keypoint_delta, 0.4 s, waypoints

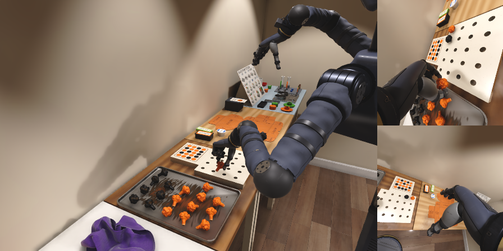R 329 197 1118, 0 100 0, -66 0 75, 96, tips 15 -12 123, 21 106 124, 4 106 125, -13 107 122, -28 104 102. L 141 576 936, -22 97 -10, 40 0 -92, 20, tips 16 -22 125, 15 -71 126, 6 -44 67, -10 -41 60, -21 -40 54. Base. Camera 673, 0 40 92, 100 -1 0

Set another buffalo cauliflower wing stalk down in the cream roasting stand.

R500500500 L424497585614494575621495545t500491498i501509499m500500497r500498498l500499499 B500500500
